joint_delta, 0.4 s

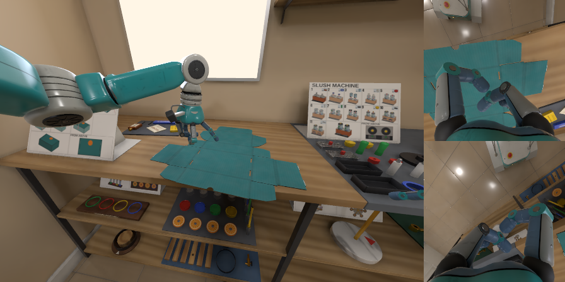R joints 49 42 -50 105 70 -106 39, 399 -208 912, -13 -6 -99, 90 41 -14, 63, tips 0 23 85, 19 0 91, 0 100 105, -19 0 91. L joints 44 42 -35 91 59 -111 0, 466 303 914, -11 8 -99, -76 63 13, 60, tips 0 -24 85, 19 0 91, 0 -97 107, -19 0 91. Torso joints 503. Base. Head 29 27. Camera 155 44 1127, 78 43 -45, 49 -87 0

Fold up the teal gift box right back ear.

R502496498496499500500501t500500501i500500500m500500500r500500500 L500501500498500502497499t500500501i500500501m500500499r500500500 B564500573
